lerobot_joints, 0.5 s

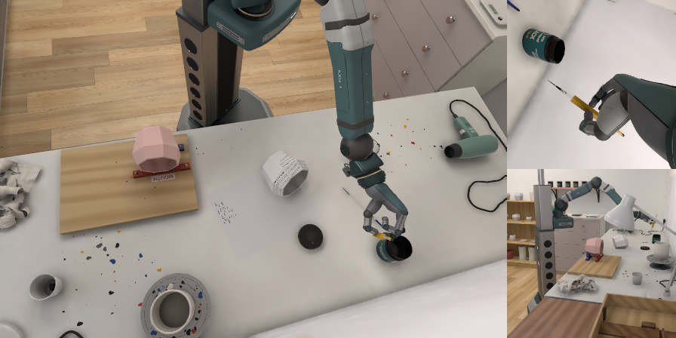R joints 26 53 83 -31 -68, 751 -372 201, 39 -82 -42, 92 37 14, 3, tips 18 31 106, 19 55 108, 6 42 69. Torso joints 609. Base. Camera 515 -713 891, -15 37 -91, 78 61 12
{"j1.pos": 26.4, "j2.pos": 52.8, "j3.pos": 83.3, "j4.pos": -31.2, "j5.pos": -67.9, "grip.pos": 3, "thumb_x.pos": 18.1, "thumb_y.pos": 30.5, "thumb_z.pos": 106.2, "index_x.pos": 18.9, "index_y.pos": 55.0, "index_z.pos": 107.6, "middle_x.pos": 5.8, "middle_y.pos": 42.2, "middle_z.pos": 69.0, "t1.pos": 609.5, "forward.pos": 0.0, "left.pos": 0.0, "turn_left.pos": 0.0}

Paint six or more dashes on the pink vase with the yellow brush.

{"j1.pos": 34.3, "j2.pos": 42.8, "j3.pos": 102.6, "j4.pos": -38.5, "j5.pos": -62.7, "grip.pos": 1, "thumb_x.pos": 17.9, "thumb_y.pos": 32.0, "thumb_z.pos": 105.7, "index_x.pos": 19.2, "index_y.pos": 52.9, "index_z.pos": 106.5, "middle_x.pos": 5.7, "middle_y.pos": 42.3, "middle_z.pos": 69.3, "t1.pos": 609.5, "forward.pos": -0.3, "left.pos": 0.0, "turn_left.pos": 0.0}
